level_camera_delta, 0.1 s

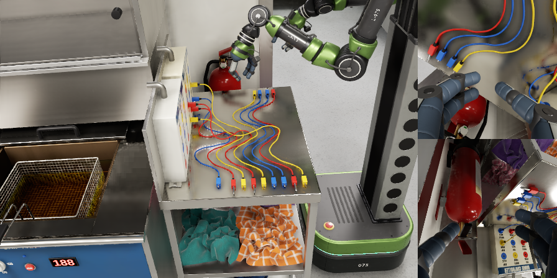R 240 735 1618, -62 73 -28, 42 0 -91, 71, tips 0 -45 145, 12 44 147, -12 44 147. L 63 734 1358, -2 98 19, -85 8 -51, 19, tips 0 19 146, 12 -18 147, -12 -18 147. Base. Camera 878, -5 60 80, 100 9 0

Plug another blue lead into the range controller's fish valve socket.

R500500500500500500501i500500500m500500500 L564522550498539503501t500501500i500500500m500500500 B500500500
